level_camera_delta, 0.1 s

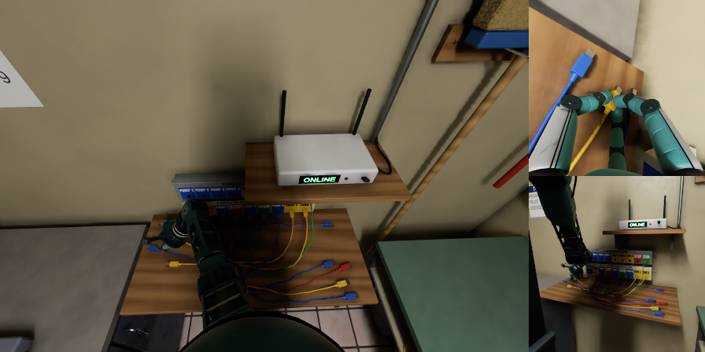R -363 761 428, -59 68 43, 23 -37 90, 7, tips 0 -16 152, 3 2 150, -14 8 152. Base. Camera 1678, 0 73 68, 100 0 0

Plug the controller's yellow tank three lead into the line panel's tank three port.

R500484500500500500493t500506498i500499500m506495497 B500500500
